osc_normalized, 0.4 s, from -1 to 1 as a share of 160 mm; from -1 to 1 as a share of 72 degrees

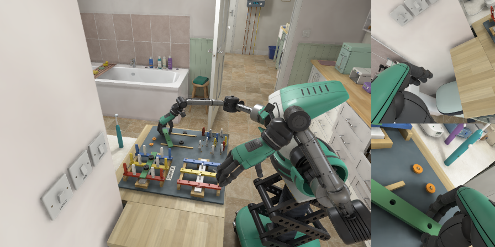R 685 -367 31, 1 0 -100, 98 20 1, 23, tips 15 26 124, 24 64 126, 6 64 125, -10 41 65, -21 39 59. L 472 346 365, 0 0 -100, -100 0 0, 96, tips 15 12 123, 21 -106 124, 4 -106 125, -13 -107 122, -28 -104 102. Base. Camera 671 795 831, -8 -84 -53, -100 9 1

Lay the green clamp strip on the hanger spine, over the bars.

[-0.002, 0.008, 0.095, 0.000, 0.000, 0.000, 0.84, 0.006, 0.055, -0.026, -0.004, -0.035, -0.011, 0.000, -0.024, -0.014, 0.000, 0.000, -0.015, 0.005, 0.007, -0.008, 0.000, 0.000, 0.000, 0.000, 0.000, 0.000, -1.00, 0.000, 0.000, 0.000, 0.000, 0.000, 0.000, 0.000, 0.000, 0.000, 0.000, 0.000, 0.000, 0.000, 0.000, 0.000, 0.000, 0.000, 0.000]
